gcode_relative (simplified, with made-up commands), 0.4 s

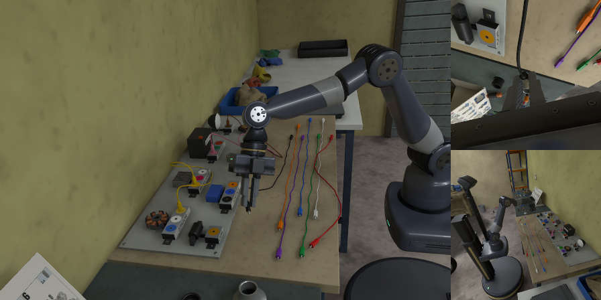R 562 339 122, 6 50 -86, -84 -45 -32, 12. Base. Camera 372 1089 684, 26 -85 -46, -96 -24 -11

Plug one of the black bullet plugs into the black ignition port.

G91 G1 X16.1 Y-29.8 Z10.8 A-8.8 B-8.7 C10.4 S0.3
